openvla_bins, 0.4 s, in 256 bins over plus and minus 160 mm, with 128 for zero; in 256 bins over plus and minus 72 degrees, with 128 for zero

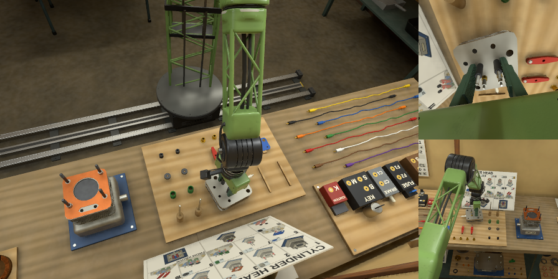R 54 152 855, -9 53 84, -48 -76 42, 46. Base. Camera 864, 9 -53 -85

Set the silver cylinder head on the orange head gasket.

134 91 67 128 128 128 90 128 128 128
